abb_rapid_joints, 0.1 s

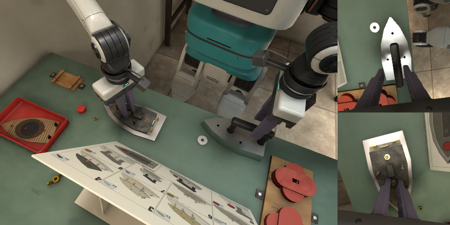R joints 100 36 -110 105 -86 74 -8, 438 -146 37, 0 0 -100, 97 -24 0, 15. L joints 104 58 -96 133 -81 89 -8, 325 210 120, 0 -1 -100, -99 -13 0, 46. Torso joints 315. Base. Camera 666 118 580, -46 -24 -86, -52 85 4
T_ROB_R: MoveAbsJ [99.8,35.7,-110.2,105.3,-85.8,73.9,-8.4], vmax, fine, tool0;
T_ROB_R: g_MoveTo 15.5;
T_ROB_L: MoveAbsJ [103.6,58.5,-96.0,133.1,-80.9,89.0,-8.1], vmax, fine, tool0;
T_ROB_L: g_MoveTo 45.8;
Set_torso [314.6];
Set_base [0.0,0.0,0.0];

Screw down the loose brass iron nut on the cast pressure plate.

T_ROB_R: MoveAbsJ [99.2,35.6,-109.6,105.3,-86.5,74.4,-35.7], vmax, fine, tool0;
T_ROB_L: MoveAbsJ [103.4,58.5,-96.1,133.1,-81.1,88.9,-8.1], vmax, fine, tool0;
Set_torso [316.0];
